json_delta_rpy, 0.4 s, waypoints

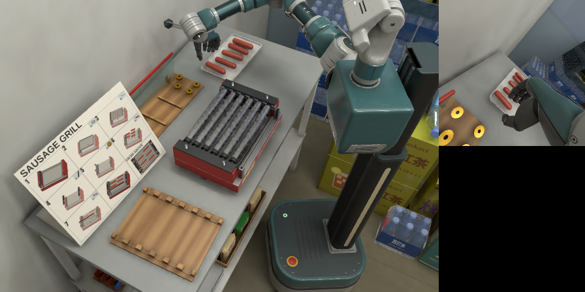R 478 -451 138, -2 0 -100, -40 -91 1, 38, tips 15 21 125, 21 73 125, 4 73 126, -13 74 122, -28 76 109. Base. Camera 479 815 1196, -3 -61 -79, -100 4 1

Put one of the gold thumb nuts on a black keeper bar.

{"arm": {"position": {"x": 56.3, "y": 39.9, "z": -49.1}, "rotation": {"roll": -0.2, "pitch": -0.6, "yaw": -43.3}, "thumb": {"thumb_x": 0.1, "thumb_y": -0.4, "thumb_z": 0.2}, "index": {"index_x": 0.0, "index_y": -0.6, "index_z": 0.0}, "middle": {"middle_x": 0.0, "middle_y": -0.5, "middle_z": 0.0}, "ring": {"ring_x": 0.0, "ring_y": -0.2, "ring_z": 0.0}, "little": {"little_x": 0.1, "little_y": -0.2, "little_z": 0.0}}, "base": {"forward": 0.1, "left": -0.1, "turn_left": 0.0}}
